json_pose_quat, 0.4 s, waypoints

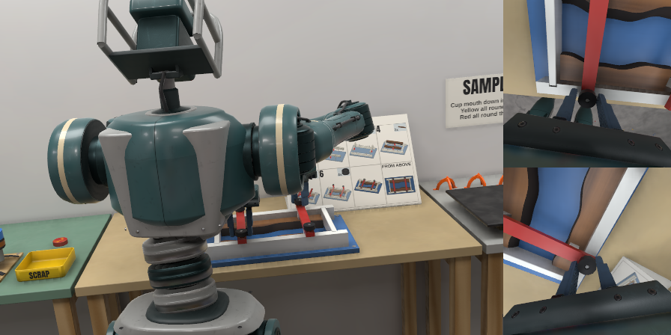R 575 -194 983, 0 0 -100, 64 77 0, 32. L 341 -54 984, 0 0 -100, 7 -100 0, 37. Base. Camera -1077 -332 1550, 95 16 -26, 14 -99 -9
{"right": {"position": [0.575, -0.194, 0.983], "rotation": [0.001, 0.342, 0.940, 0.000], "gripper": 0.032}, "left": {"position": [0.341, -0.054, 0.984], "rotation": [0.000, -0.999, -0.033, -0.001], "gripper": 0.037}, "base": [0.000, 0.000, 0.000]}

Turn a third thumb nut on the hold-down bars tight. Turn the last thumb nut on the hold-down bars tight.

{"right": {"position": [0.575, -0.193, 0.983], "rotation": [0.001, 0.358, 0.934, 0.000], "gripper": 0.000}, "left": {"position": [0.341, -0.053, 0.984], "rotation": [-0.001, -1.000, -0.014, -0.001], "gripper": 0.000}}
